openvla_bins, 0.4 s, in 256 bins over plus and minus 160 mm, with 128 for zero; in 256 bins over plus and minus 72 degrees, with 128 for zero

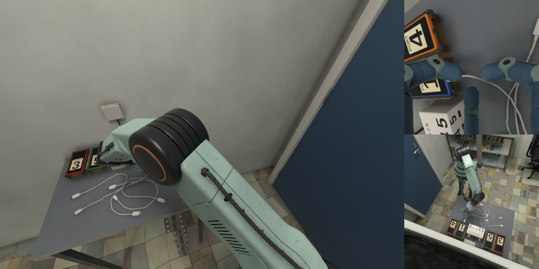R -219 130 742, 30 26 92, -47 88 -10, 24, tips 0 -20 133, 17 10 132, -17 10 132. Base. Camera 713, 0 -71 -70

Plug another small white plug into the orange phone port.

140 151 118 126 166 168 43 128 128 128 128 128 128 128 128 128 128 128 128
